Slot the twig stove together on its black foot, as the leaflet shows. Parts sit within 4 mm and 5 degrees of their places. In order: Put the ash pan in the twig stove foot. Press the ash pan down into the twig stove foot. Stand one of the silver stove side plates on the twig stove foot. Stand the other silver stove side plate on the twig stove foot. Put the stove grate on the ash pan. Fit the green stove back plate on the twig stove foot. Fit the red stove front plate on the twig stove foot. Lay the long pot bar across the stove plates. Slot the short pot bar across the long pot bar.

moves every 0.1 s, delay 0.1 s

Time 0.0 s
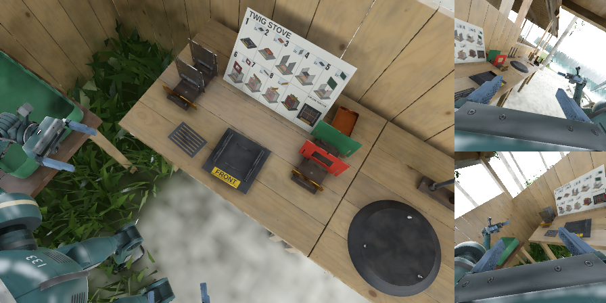C572 R470696231484508598593534512110e459755142 L406697314596507473476470407110e300744311

hold
B502499503
B507496510
B513492521
B520489532
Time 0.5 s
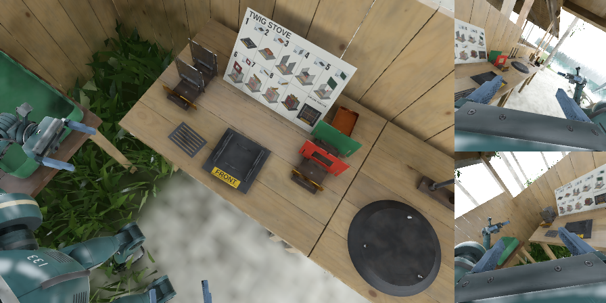C572 R471696234482508598593534514110e461755143 L406697315597507475478471407110e300744311

B526486541
B532483550
B537480558
B541478564
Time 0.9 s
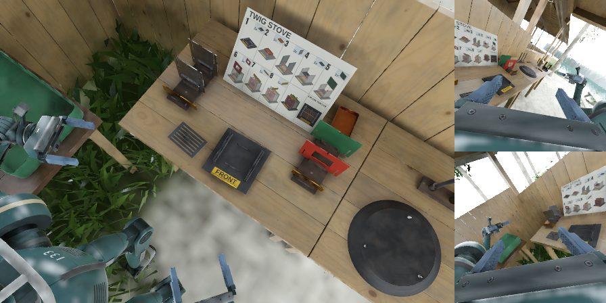C572 R480696245471508595591534525110e482755155 L406697318599507486489471405110e302744302

B544477569
B547476574
B549476577
B550475578
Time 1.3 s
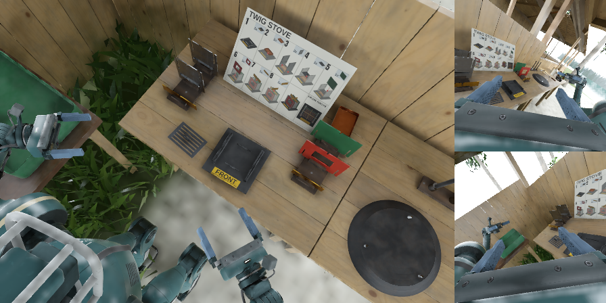C572 R495696274449508586582534546110e514755182 L405697327599507510512471405110e307744287

B550475578
B548475575
B547476573
B544478569
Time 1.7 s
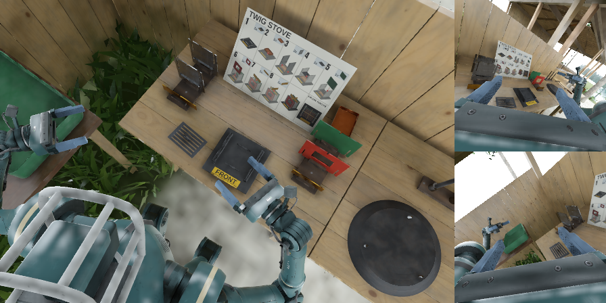C572 R503696304430508571569534564110e543755220 L403697334594507534534471411110e317744273

B540480563
B536481556
B531483549
B525486540
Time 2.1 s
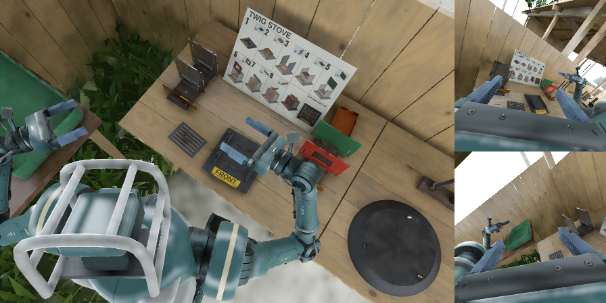C572 R503696329418508557556534576110e559755256 L399697340586507551550470419110e327744263

B518490530
B512493519
B506497509
hold
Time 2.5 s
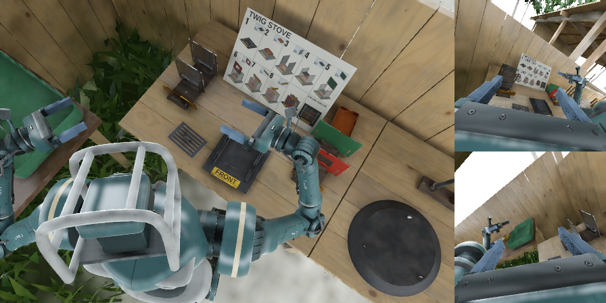C572 R502696340414508550549534580110e564755274 L398697343582507557557470423110e332744259

hold
hold
hold
hold
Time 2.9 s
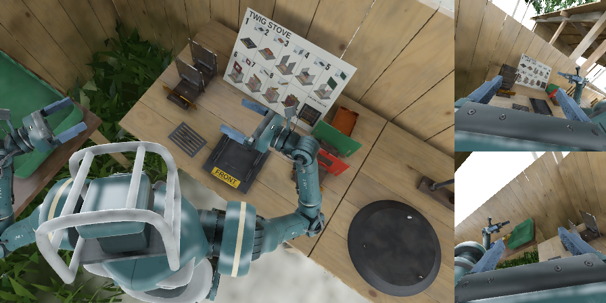C572 R502696340414508550549534580110e564755275 L397697343582507557557471423110e332744259

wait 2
L501500501
L504499502500502500500
L507499503500503500500e498500511
L509499505501504499500e498501515
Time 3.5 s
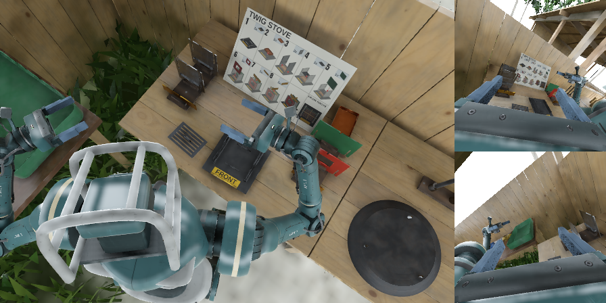C572 R502696340414508550549534580110e564755275 L399696343583507556555470422110e332743260

L513498507501506499500e496499519
L516498508500507500500e494496523
L518499508500507501500e494494525
L520500509500507502500e494492527
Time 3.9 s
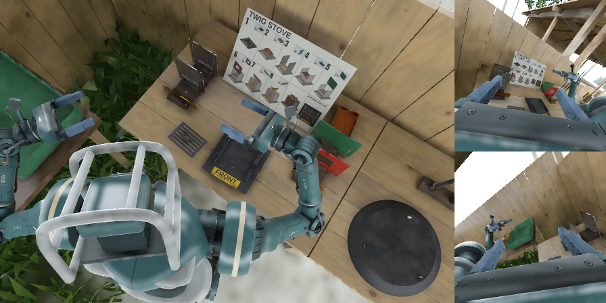C572 R502696340414508550550534580110e564755275 L404696346587506549549471418110e330743269

L521501510500507503500e494488528
L522503510500507504500e494485528
L522505511499506505500e494482528
L520507512499505507500e494479526
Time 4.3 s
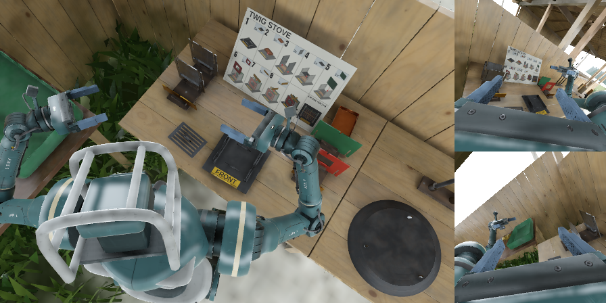C572 R502696340414508550550534580110e564755275 L414697351592511538540473413110e327737281

L518509512499504508500e494477523
L515512513499503508500e494475519
L510514514499501509500e495474515
L505514515499499510500e495473512
